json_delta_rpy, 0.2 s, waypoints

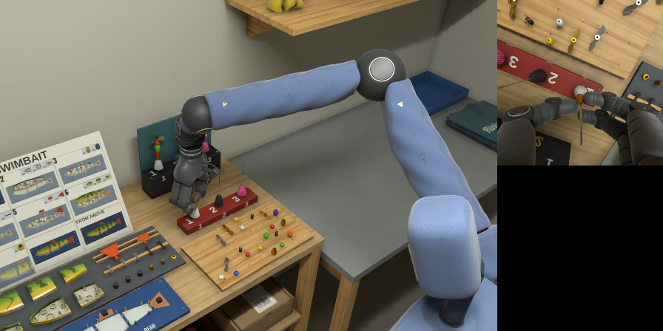R 797 102 952, 0 0 -100, -40 91 0, 4, tips 0 -15 159, 15 15 161, -15 7 158. Base. Camera -211 671 1937, 65 -49 -59, -57 -82 5

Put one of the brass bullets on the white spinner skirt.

{"arm": {"position": {"x": 0.2, "y": -0.3, "z": -0.9}, "rotation": {"roll": 0.1, "pitch": 0.3, "yaw": -0.4}, "grip": 0.07, "thumb": {"thumb_x": 0.0, "thumb_y": -4.0, "thumb_z": 0.0}, "index": {"index_x": 0.0, "index_y": 4.0, "index_z": 0.0}, "middle": {"middle_x": 0.0, "middle_y": 4.0, "middle_z": 0.0}}, "base": {"forward": -0.5, "left": 0.8, "turn_left": 0.0}}
